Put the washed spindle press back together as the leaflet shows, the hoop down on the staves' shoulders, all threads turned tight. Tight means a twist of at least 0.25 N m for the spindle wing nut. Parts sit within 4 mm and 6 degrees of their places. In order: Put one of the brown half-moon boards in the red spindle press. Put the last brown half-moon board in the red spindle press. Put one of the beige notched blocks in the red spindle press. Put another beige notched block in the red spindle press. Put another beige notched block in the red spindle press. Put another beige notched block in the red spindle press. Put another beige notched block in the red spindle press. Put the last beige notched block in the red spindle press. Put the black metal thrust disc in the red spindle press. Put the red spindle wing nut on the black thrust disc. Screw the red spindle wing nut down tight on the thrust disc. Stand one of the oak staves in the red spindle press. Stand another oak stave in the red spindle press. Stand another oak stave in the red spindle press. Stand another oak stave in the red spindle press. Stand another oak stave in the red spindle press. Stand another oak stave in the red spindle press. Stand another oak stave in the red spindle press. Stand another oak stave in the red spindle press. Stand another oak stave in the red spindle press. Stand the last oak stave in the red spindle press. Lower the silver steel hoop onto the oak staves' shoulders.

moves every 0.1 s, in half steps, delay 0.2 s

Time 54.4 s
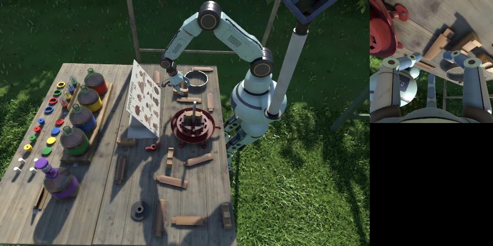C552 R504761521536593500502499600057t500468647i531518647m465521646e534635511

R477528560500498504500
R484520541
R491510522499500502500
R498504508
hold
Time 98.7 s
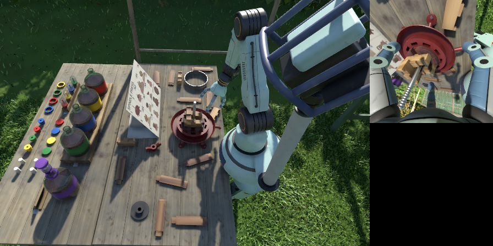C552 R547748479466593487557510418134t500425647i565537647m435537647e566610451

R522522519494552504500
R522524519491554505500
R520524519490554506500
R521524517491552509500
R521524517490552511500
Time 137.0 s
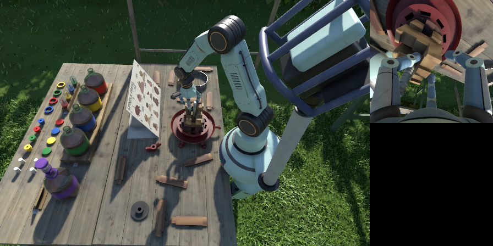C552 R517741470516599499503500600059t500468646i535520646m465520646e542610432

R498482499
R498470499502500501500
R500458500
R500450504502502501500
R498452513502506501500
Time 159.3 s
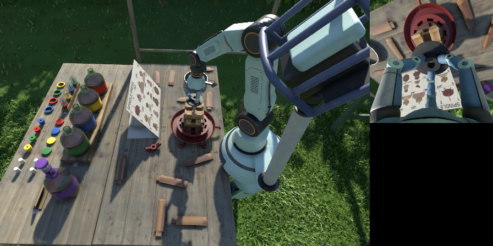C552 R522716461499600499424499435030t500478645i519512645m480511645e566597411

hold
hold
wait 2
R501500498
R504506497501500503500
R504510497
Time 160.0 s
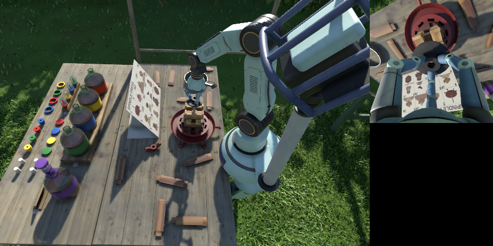C552 R522718461500600500422500437030t500478645i520512645m480512645e565598412

R503514499
R500518500
R500524500
R500532500
R500538500
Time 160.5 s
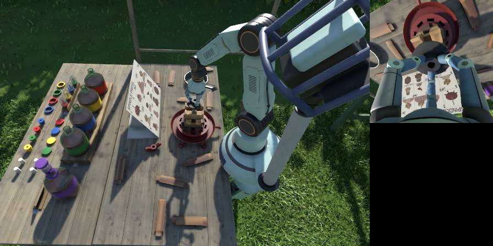C552 R522722461499600501422499437030t500478645i520512645m480512645e563598413

R501538498
R501530498
R500514500
R500502500
Rt499520489i472487483
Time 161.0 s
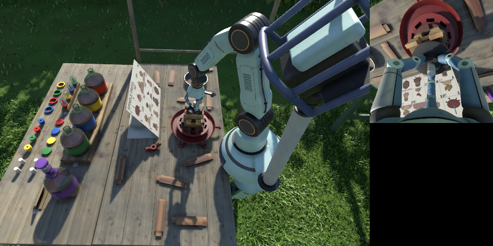C552 R522732461499600501422499437030t500478645i520512645m480512645e557600419

hold
R500500500t499516493i479490489m522489489
Rt500505498i493496497m508496497
Rt500499500i501500500m499500500
Rt500497500i503501500m498501500
Rt500495500i504502500m497502500
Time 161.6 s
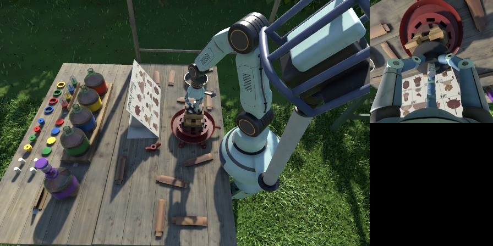C552 R522732461498600501422499437031t500477645i520513646m479512646e557601420

Rt500493501i506503500m495503500
Ri505502501
Rm497502501
hold
Rt500499500
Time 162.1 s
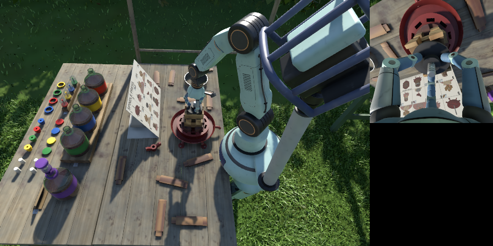C552 R523732461498600501422499437046t500469646i527516646m473516646e557601420

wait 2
R500492500t500498500i501501500m499500500
R500480500501500498500
R498460499504494497500
R496440500506488496500
R490426497510482494500
R484424492512476490500
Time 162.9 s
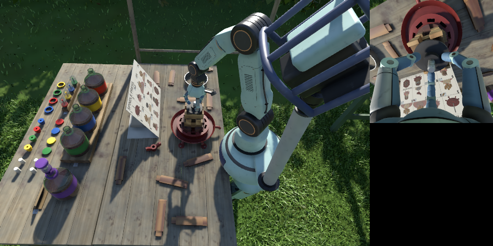C552 R522728461499600502424501436050t500467646i528516647m472516647e560599417

R471446482512470490500
R457480470507466490500
R442518459502462492500
R433546450499462493500
R428562443498460495500
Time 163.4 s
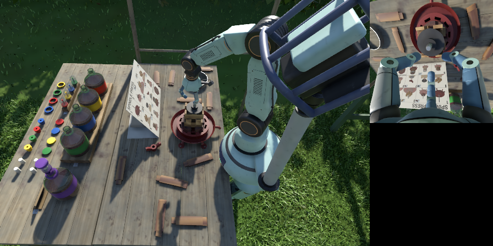C552 R516712457506599512442513420050t500467646i528517647m471516647e567597408

R427566440497460496500
R427566440495462497500
R425568439495460497500
R424570441495460496500
R426568442495462496500
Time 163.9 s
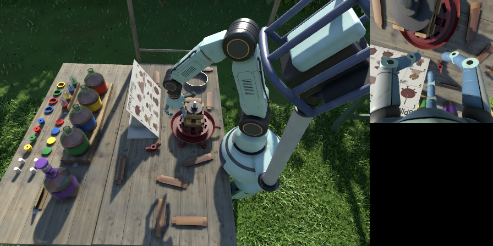C552 R497728442507599513476514404050t500467646i528517647m471516647e548603412

R427568440495462497500
R426568442495460497500
R428570447495460497500
R435574455494464499500
R451578478492468503500
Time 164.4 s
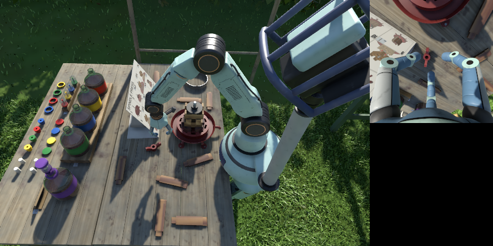C552 R476746425508599512514511402050t500467646i528517647m471516647e524616410

R466582501488472506500
R484578523485480508500
R494572535485486508500
R500552533489492508500
R502534523493494505500
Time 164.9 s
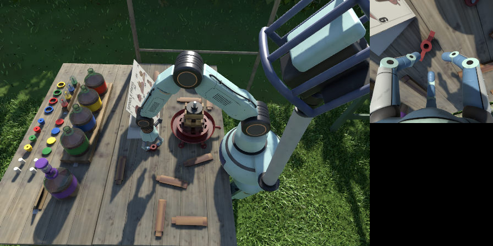C552 R464767421504600505541503409050t500467646i528517647m471516647e509632411

R504516511
R501504503499500502500
R500500500
hold
hold
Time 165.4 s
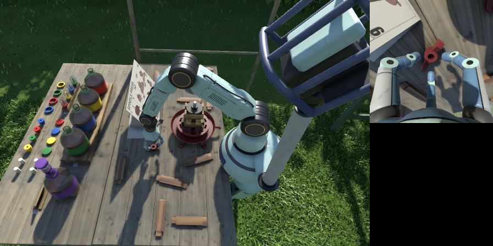C552 R464776426500600500546500411050t500467646i528517647m471516647e506637417

hold
R500508500
R498518499
R498530499
R501538498
R501534498
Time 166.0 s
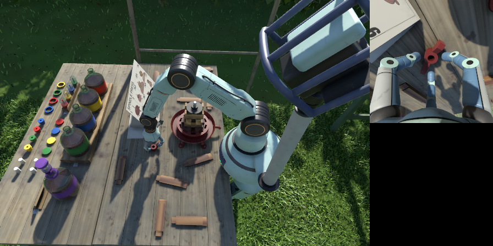C552 R464778426499600500545500411050t500467646i528517647m471516647e505639417

R500522500
hold
R500502500
hold
hold
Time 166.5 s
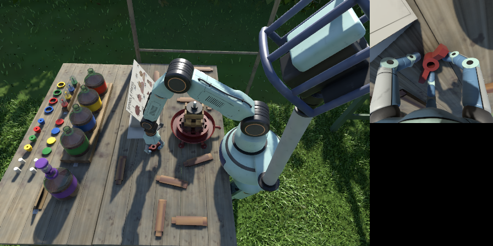C552 R464785426499600500545500411050t500467646i528517647m471516647e502644417

hold
Rt500511500i490494500m510494500
hold
Rt500505501i497498500m504498500
Rt500505498i492495496m509495496
Rt500514494i482489490m518489490
Rt500521489i474484484m526485484
R500496500t500521489i475485484
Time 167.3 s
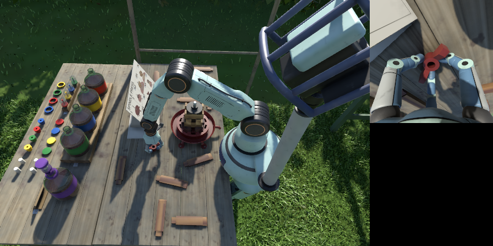C552 R464785426499600500545500411032t500475647i520512646m480512646e502644417

R500488500t500521489
R505470498502506501500t500515493i482488490m516491491
R515450496504514502500t500514494i483488490m515492492
R527428491506524501500t500517492i480486488m518490489
R538412485509538500500t500519491i477484485m521488487
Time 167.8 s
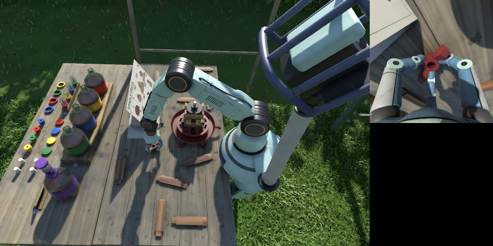C552 R464782425499600500544501410027t500477645i518512645m483510645e503642417

R548404488511544501500t500522489i475482483m524486485
R554402495512548499500
R558404508510546498500m524487485
R560410523505540498500m523487485
R563414539504536497500
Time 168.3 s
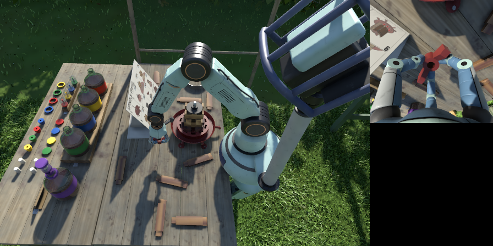C552 R476759423499600509510509401026t500477645i518511645m483509645e519621411

R566416552501532498500
R567418559501530498500
R566420561501530498500t500521489i476482483m523488486
R566420561499528497500
R566420561499528497500
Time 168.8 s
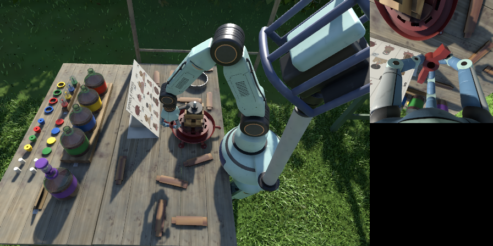C552 R493735434503599511477511403026t500477645i518511645m483509645e543605412

R566420561501530498500
R565424558500530500500
R560442556497534501500
R554470553494540504500
R541504544492540507500
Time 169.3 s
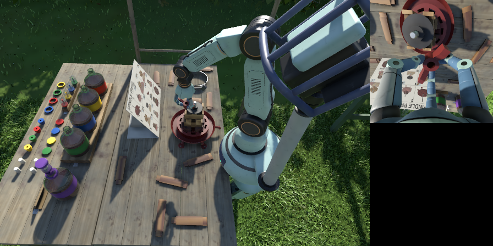C552 R511714450506599509452510413026t500477645i518511645m483510645e565597408

R531528533493538510500
R519534520494530508500
R508528511497518505500i476481483m522487486
R503518504499508502500
hold
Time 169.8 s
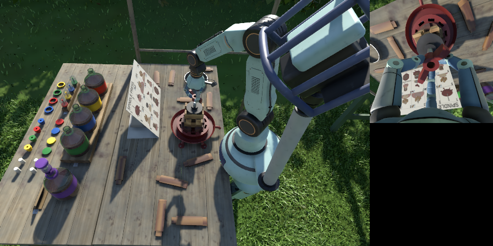C552 R522715460500600500425500434026t500477645i518511645m483510645e566597410

hold
hold
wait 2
R497504501
R496510500501500498500
R497510501
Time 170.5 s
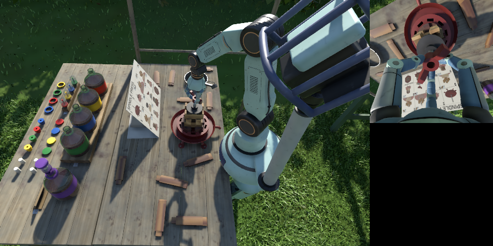C552 R522718461499600500422499437026t500477645i518511645m483509645e565598412

R500508500i477480483m521487487
R501508498
R501506498500506500500
R500504500499540502500
R500502500499576502500t500523488i476481482
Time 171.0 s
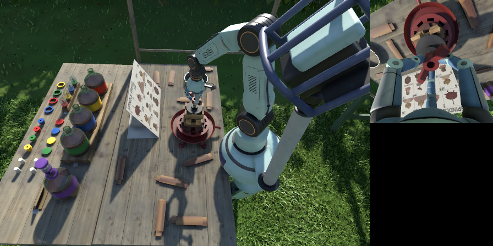C552 R522720461500600500422500437026t500477645i519510645m484509644e563598413

R502502501500596500500
R500502500500606500500
R500502500499610502500
R500502500499610502500
R500500500499608502500i475481482m521487487
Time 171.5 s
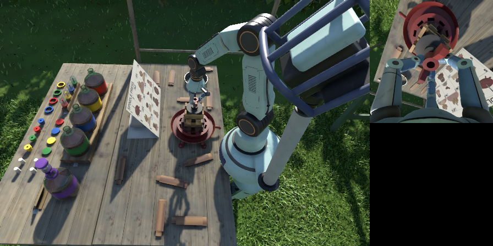C552 R522721461499600500400499501026t500476645i519509645m484509644e563598414

R501500498499596502500
R499500497500560500500
R498500499500522500500t501524487
hold
Rt501523488m520487487
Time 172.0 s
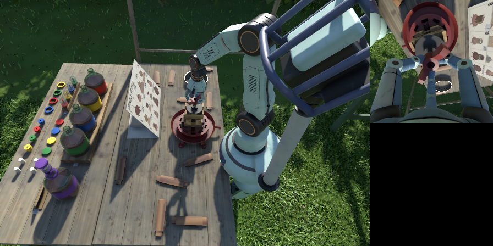C552 R522721461498600501436498577026t500477645i519510645m484509645e563598414

R496500498t500518492i480485487m516490491
Rt500506498i493494497m506496498
Rt500499500i501500500m499501500
Rt500497500i503501500m498502500
R498502499t500496500i505502500m497502500
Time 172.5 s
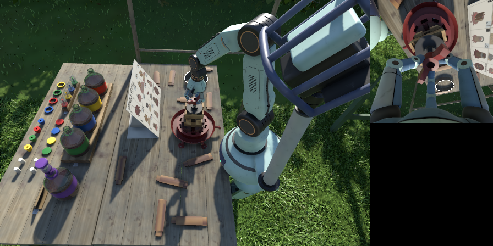C552 R522721461498600501437498578027t500476646i519510645m483509645e563598414

Rt500483500i517510500m483511500
Rt500471500i529517500m468519499
Rt500474501i526515501m472517501
Rt500485500i516509500m484510500
Ri506504500
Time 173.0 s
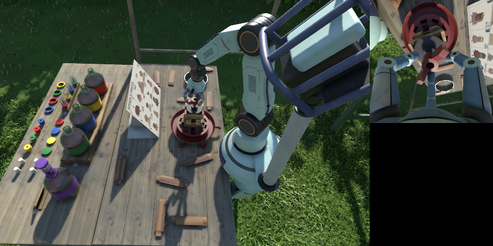C552 R522721461498600501437498578066t500457646i535520646m466519646e563598414

Rm499501500
hold
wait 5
R499500497
R500498496
R499496493
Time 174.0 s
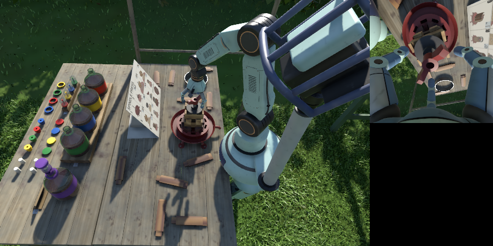C552 R522721461498600501437498578100t500442646i550529646m450529646e563598414

R498496490
R497494488
R497494488
R500494487
R500494487
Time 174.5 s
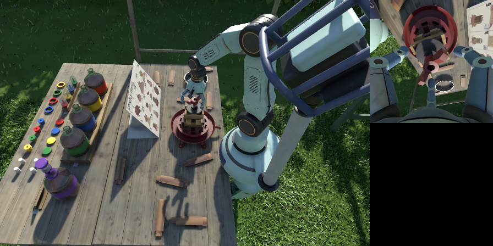C552 R521720459498600501437498578100t500442646i550529646m450529646e564598412

R499494488
R499496488
R511498486
R523500480
R526500466
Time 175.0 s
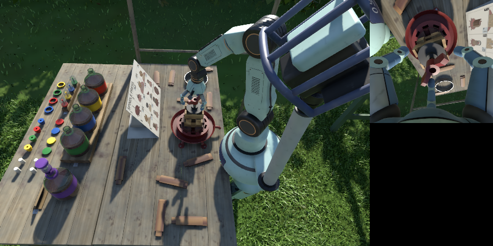C552 R521719455498600501437498578100t500442646i550529646m450529646e566597410

R520500450m499498500
R500502440
R480502441m500497500
R458502453m502496501
R442502472m503497501
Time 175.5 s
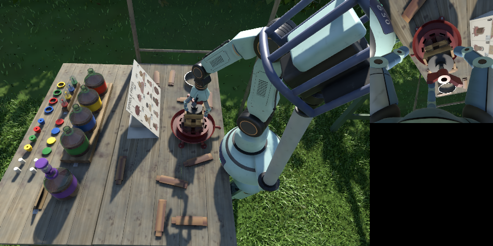C552 R525719443498600501437498578102t500442646i550529646m448531646e573596403

R436502498m504498501
R439502521m505499500
R453502542m504501500
R473502556m504502500
R496502563m502504500
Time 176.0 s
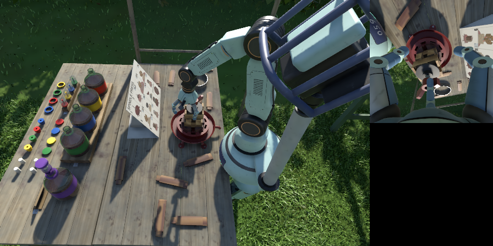C552 R510719441498600501437499578099t500442646i550529646m450525647e566597407

R520502561
R542504547m500505500
R558504528m498503500
R564502502m497502500
R561502479m496501500
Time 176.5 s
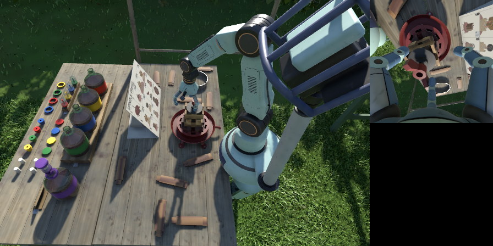C552 R514720456498600500437498578098t500442646i550529646m454530647e561598413

R545500457
R527500444m497498500
R504502437m498497500
R480502439m499495500
R458502453m501495500
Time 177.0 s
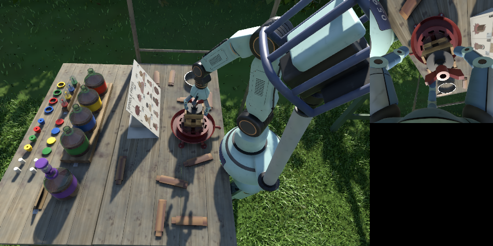C552 R526720447498600501437498578102t500442646i550529646m448533647e571596405

R444502473m503496500
R436502498
R439502521m505499500
R453502542m505500500
R468502556m504502500
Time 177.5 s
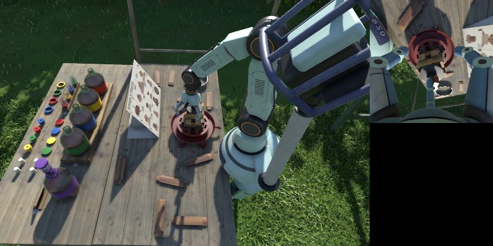C552 R513721439498600501437498578101t500442646i550529646m447526646e567597406

R490502557
R508502548m502504500
R516502532m501504500
R516502517m499503500
R511502505
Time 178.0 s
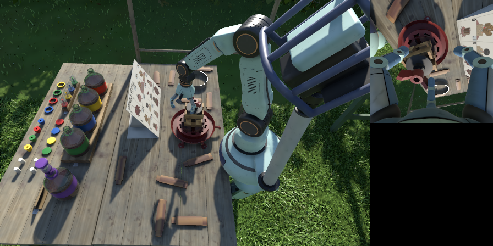C552 R509721453498600500437498578098t500442646i550529646m453528646e559599413

Rm497502500
R502500501m497501500
Rm496501500
hold
Rm496500500
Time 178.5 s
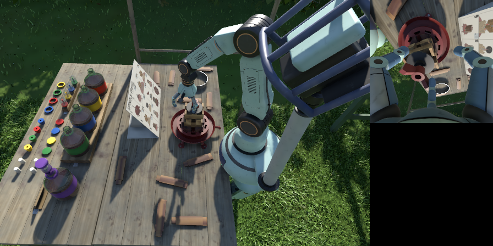C552 R510721454498600501437498578099t500442646i550529646m452530647e560599413

hold
Rm497499500
hold
R504500502
R514500509500498500500m498499500
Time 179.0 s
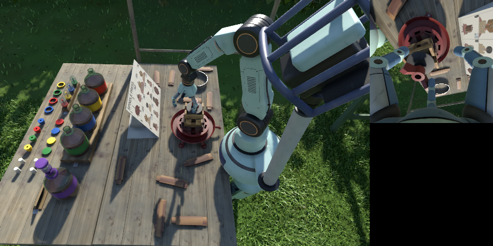C552 R511721454498600501437498578100t500442646i550529646m449530647e560599413

R526500515500494500500
R546500511
R560500500m499499500
R559500480
R547502458
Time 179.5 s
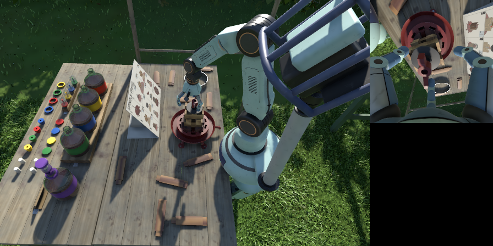C552 R518722456498600500435498576101t500442646i550529646m449530647e562598413

R527502444
R505502438
R480502441
R461500452m503497499
R444500473
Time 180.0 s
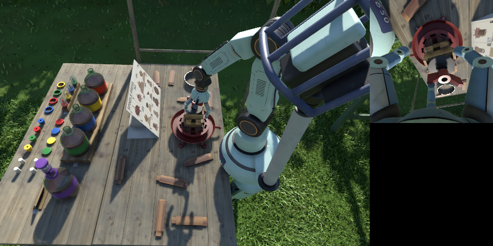C552 R526722443498600501435498576102t500442646i550529646m446530647e571596405

R436502494m505498500
R439502520m504500500
R451502541m504501500
R471502555m504503500
R493502561m502504501
